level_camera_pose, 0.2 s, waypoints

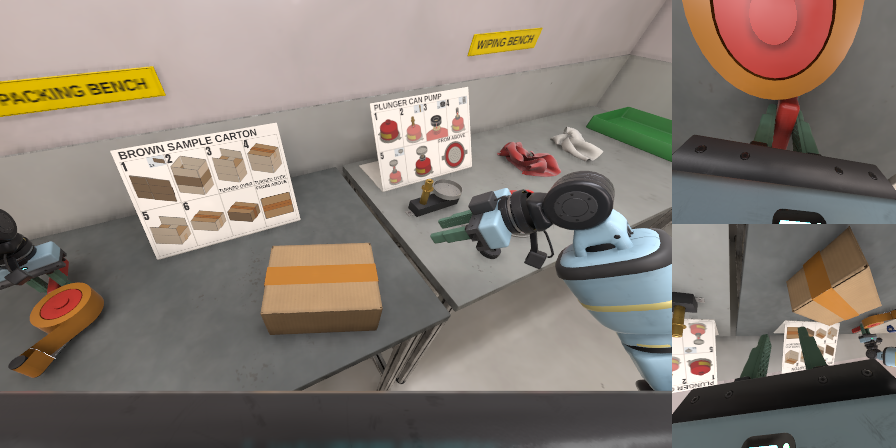R 213 379 361, -59 71 39, -55 0 -83, 38. L -676 564 339, 0 100 -1, -83 -1 -56, 22. Base. Head 0 45. Camera 595, 0 71 71, 100 0 0
R553595340441571539445500417038 L331641335500600499417499444022 B500500500 E500500

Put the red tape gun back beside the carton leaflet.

L331642335500600498417499444054 E500499
